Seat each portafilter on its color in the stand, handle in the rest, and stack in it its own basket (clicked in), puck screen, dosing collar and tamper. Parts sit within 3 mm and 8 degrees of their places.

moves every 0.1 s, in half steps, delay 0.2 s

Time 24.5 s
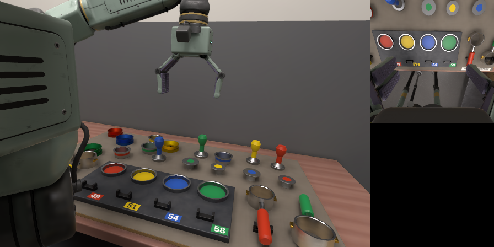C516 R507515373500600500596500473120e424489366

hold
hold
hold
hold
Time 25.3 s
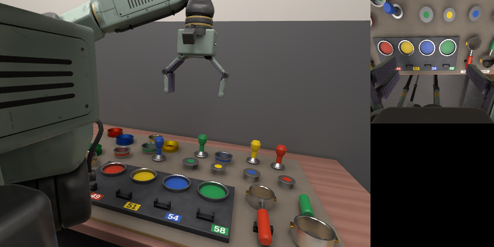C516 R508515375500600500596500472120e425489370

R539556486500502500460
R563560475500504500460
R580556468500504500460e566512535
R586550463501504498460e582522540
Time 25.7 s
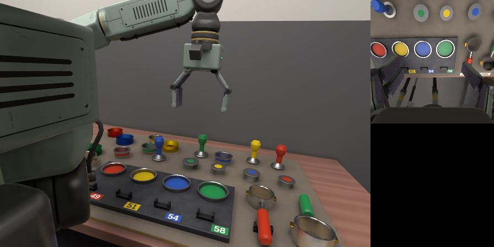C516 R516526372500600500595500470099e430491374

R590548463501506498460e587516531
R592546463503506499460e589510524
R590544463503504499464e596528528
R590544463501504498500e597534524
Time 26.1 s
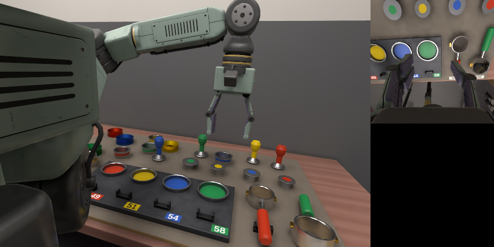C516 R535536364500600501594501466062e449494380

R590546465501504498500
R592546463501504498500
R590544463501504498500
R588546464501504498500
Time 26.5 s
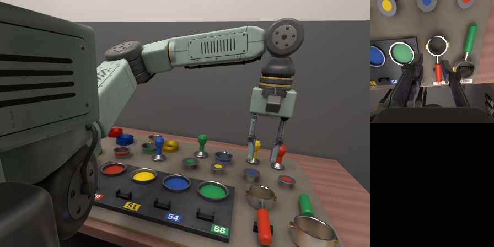C516 R555546356500600501593501464035e470499383

R585552467501506496500
R577554471
R556548479501502498500
R534540488501502498500
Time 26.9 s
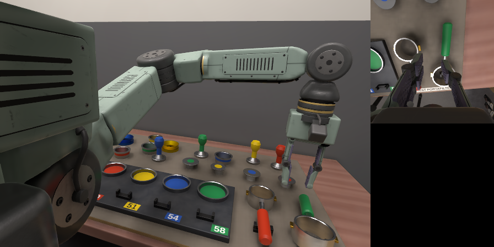C516 R573557349500600502592500460035e488503381

R514522496
hold
hold
hold
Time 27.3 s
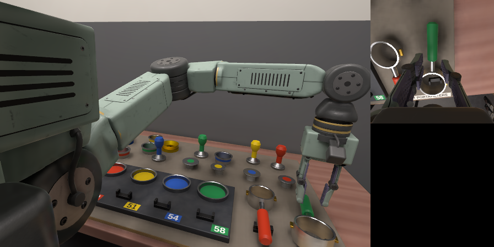C516 R577563347501600502591500460035e493506380

hold
R500512500
R500526500
R500534500
R501536498
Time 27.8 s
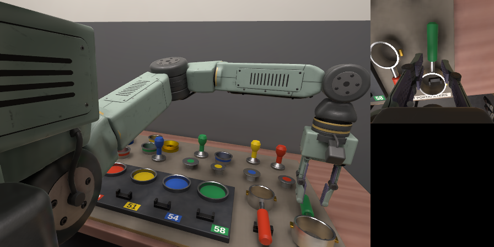C516 R577564347501600502591500460035e493507380

R501534498
R500528500
R500516500
R500508500500500500478
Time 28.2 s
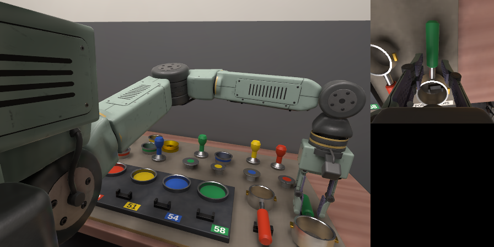C516 R577572347501600502591500460035e493511381

hold
hold
hold
hold
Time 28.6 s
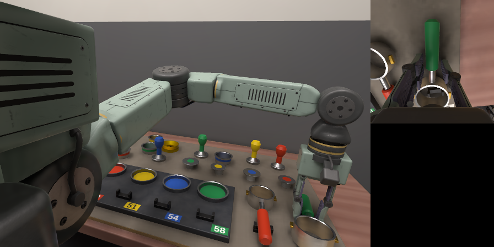C516 R577574347501600502591500459028e493511381

hold
hold
hold
R499496502
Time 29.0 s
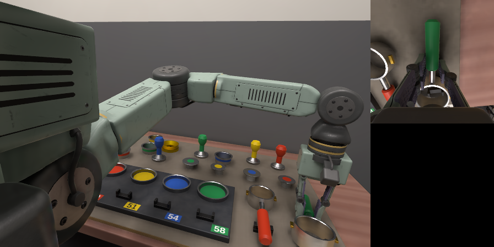C516 R577574347501600502591500460023e493511381

R499474502
R498452499500496500500
R488448498500478500500
R475458498500458500500
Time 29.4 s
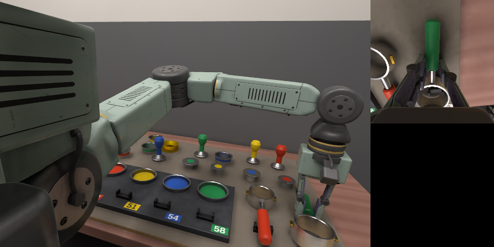C516 R577570347501600502592500460023e493509381

R462472500502442501500e471486505
R456480500502428501500e467496510
R453488501502422501500
R451492501502422501500e463494509
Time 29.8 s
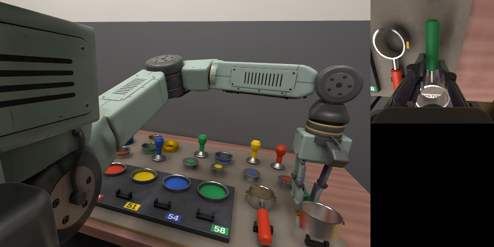C516 R571563347500600503600500493023e487505382

R452494499500422500500e466508512
R451496501500420500500
R451496501501422503500e465492505
R452496499501422503500e468504508
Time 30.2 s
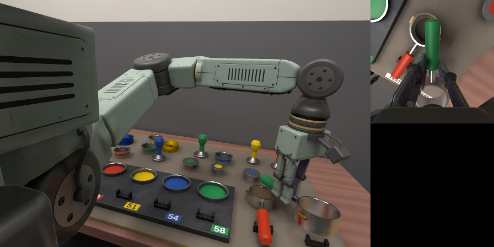C516 R561561347499600504587499550023e479504383

R454498499499422502500e465498505
R451500501499420502500e460490501
R452498499501420503500e460506508
R452496499501420503500e458504505
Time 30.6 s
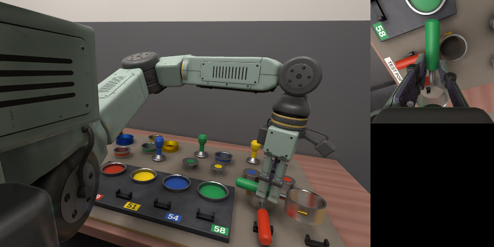C516 R550561347495600503545500590023e470503385

R453498501499422502500e452490499
R452498499499422502500e452506505
R452498499499422502500e450510504
R451500501499422502500
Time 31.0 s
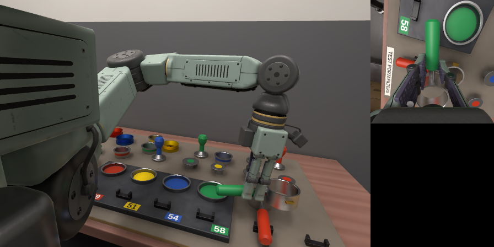C516 R540561347493600500487500599023e461504385

R453500501499422502500e446504497
R454498499497422501500e444514498
R454502499497422501500e436498489
R454502499497424501500e434486482
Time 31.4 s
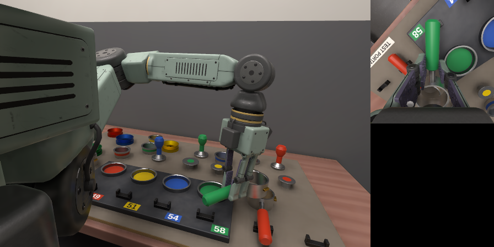C516 R529561347494600495434500575023e448505385

R463504498497440501500e452510492
R475508500499456502500e468524502
R487514502499476502500
R496512501
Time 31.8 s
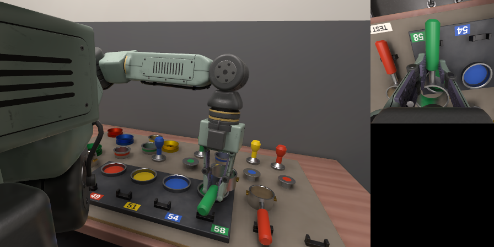C516 R520562347497600491406500533023e437506383

hold
R500502500
hold
R500498500
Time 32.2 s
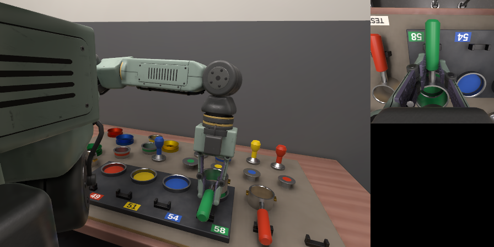C516 R519565347497599490404500527023e436507383

hold
R502502501
R502508501500498500500
R501512498
R501514498
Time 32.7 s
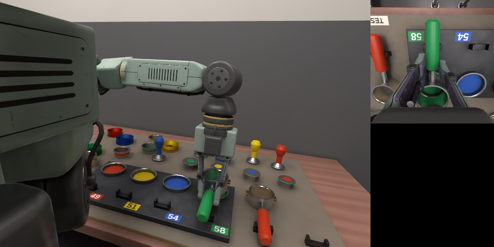C516 R520565347497599490404500527023e436508383

R500514500
R500512500
R500506500
hold
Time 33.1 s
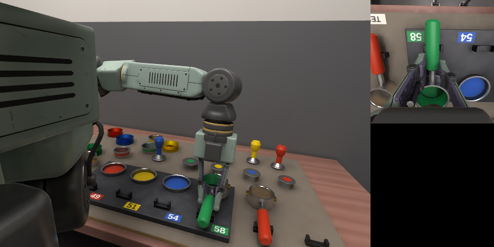C516 R520569347497599490404500526023e437509384

hold
R500500500500500500510
R500500500500500500508
hold
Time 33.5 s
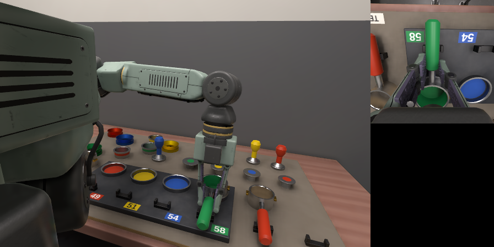C516 R520569347497599490404500526023e437509384

hold
R500490500
R500472500
R506460500
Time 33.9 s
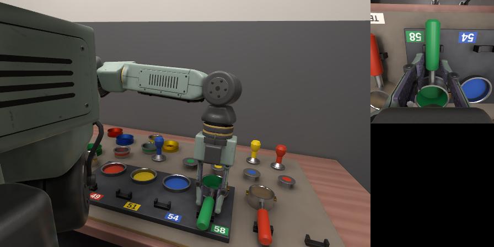C516 R520569347497599490404500526031e437508384

R520462498
R548472495500500500505
R577486492
R596494490e606494512
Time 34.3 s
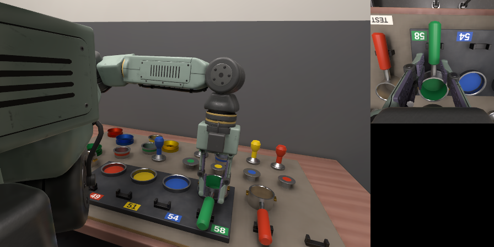C516 R523561346497600491404500526031e442504384

R602500490e614526517
R588506489e597532513
R566512493501502498500e568520504
R537512496
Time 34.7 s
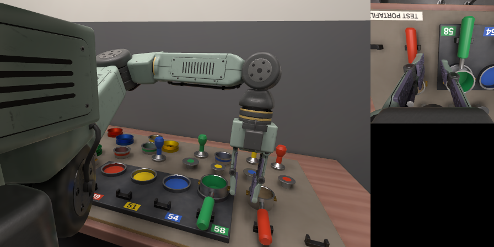C516 R543560344497599490404499526032e465506386

R515506499
hold
hold
R498512499
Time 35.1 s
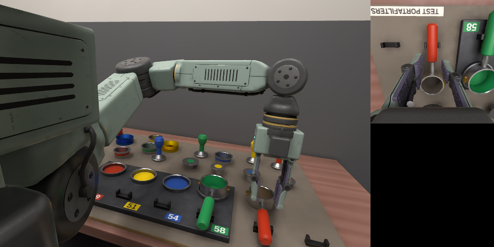C516 R550562344497600491404500527036e470507386

R498526499
R500534500
R500536500
R500532500
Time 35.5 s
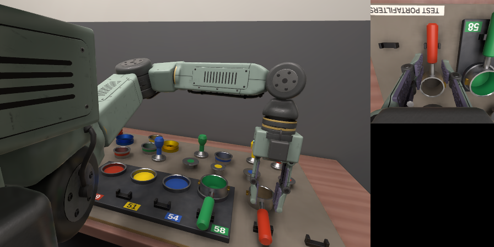C516 R550566343497600491404500527036e469509387

R500526500
R498518499
hold
R500502500
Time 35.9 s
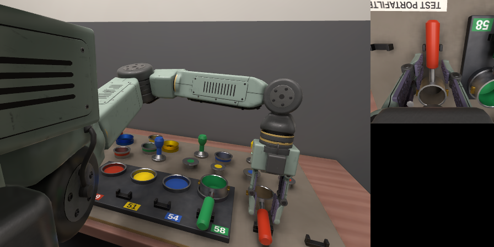C516 R550572343497600491404500527036e470512387

R502500501500500500478
hold
R500500500
hold
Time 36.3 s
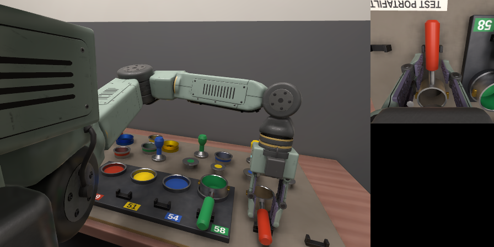C516 R550573343497600491404500527034e470512387

hold
hold
hold
hold
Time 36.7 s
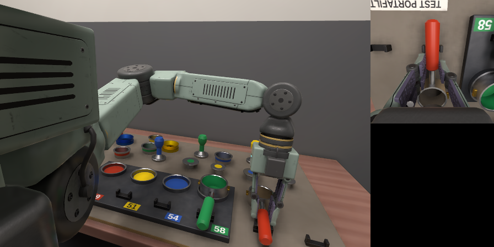C516 R550573343497600491404500527023e470512387

R500496500
R497478501
R493454502
R468434506
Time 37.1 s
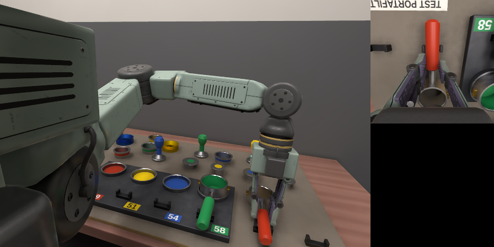C516 R550572343497600491404500527023e469511387

R443428513e440478497
R418444519
R404466523
R394484526
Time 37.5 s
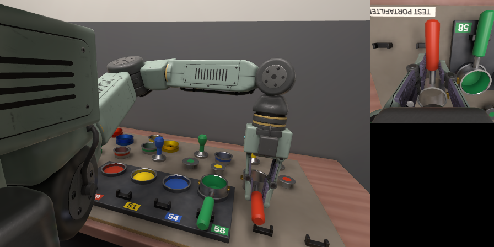C516 R541559345498600491404501527023e457506386

R392494525
R388498526e380536479
R390498526e380534468
R392500525e377504444
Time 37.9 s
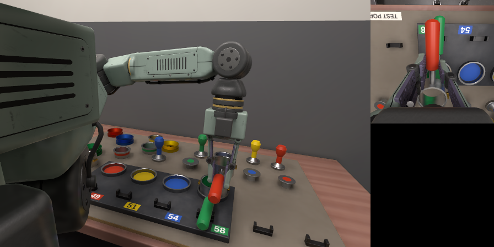C516 R518556351498600491404501527023e431511383

R392500525e378498430
R389500524e379498415
R392498525e388490401
R392498525e397490392
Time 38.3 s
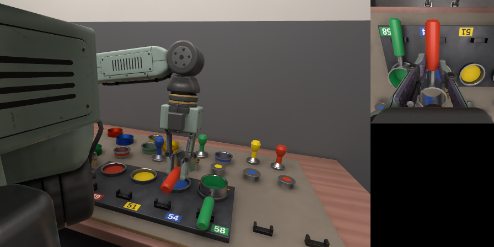C516 R495556356498600491404501527023e405512368

R392498525e408488383
R390500526e421488377
R394502526e436492382
R397510525e451492387
